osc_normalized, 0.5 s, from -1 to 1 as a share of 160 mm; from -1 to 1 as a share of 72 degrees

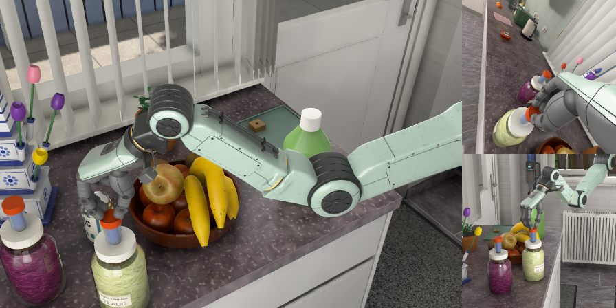R 380 726 285, 1 2 -100, 62 79 2, 16, tips 19 39 149, 31 74 150, 8 74 150, -13 48 80. Base. Camera -345 861 993, 68 -37 -63, -46 -89 2

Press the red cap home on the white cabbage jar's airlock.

[0.008, -0.016, 0.219, 0.000, 0.000, 0.000, 0.21, -0.004, -0.102, 0.000, -0.001, 0.098, 0.000, 0.000, 0.101, -0.004, 0.000, 0.000, 0.000, 0.000, 0.000, 0.000]
